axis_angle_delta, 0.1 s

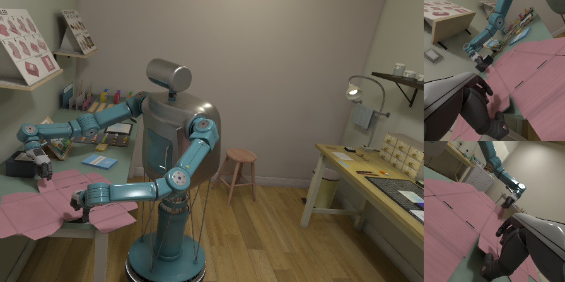R 622 -137 836, -1 24 -97, -3 97 24, 28, tips 16 16 107, 16 75 107, 6 44 74. L 611 162 837, 1 -25 -97, -4 97 -25, 27, tips 16 -17 107, 16 -75 108, 6 -44 74. Base. Camera 1068 1160 1570, -70 -63 -34, -70 69 16

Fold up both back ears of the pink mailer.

right position: -0.2 2.2 1.8; rotation: 0.99 0.11 0.00 6.0; gripper: 2.4; thumb: -0.1 0.5 -0.2; index: 0.0 0.0 0.0
left position: 0.1 -2.0 1.7; rotation: -1.00 -0.03 0.00 6.0; gripper: 2.5; thumb: 0.0 -0.3 -0.1; index: 0.0 0.0 -0.1; middle: 0.0 0.0 0.0
base: 0.0 0.0 0.0
